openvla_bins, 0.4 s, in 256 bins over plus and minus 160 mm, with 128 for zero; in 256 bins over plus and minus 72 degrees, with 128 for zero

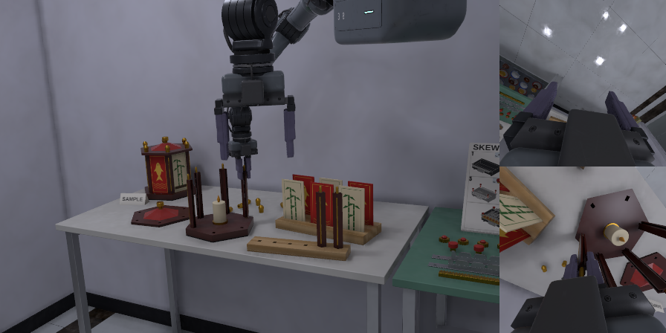R -20 30 1841, 6 97 22, -94 13 -33, 18. L 12 -26 846, 5 97 23, -100 4 7, 94. Base. Camera 628, -5 -97 -23

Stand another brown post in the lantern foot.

128 132 129 128 128 128 0 128 128 128 128 128 128 255 128 128 128
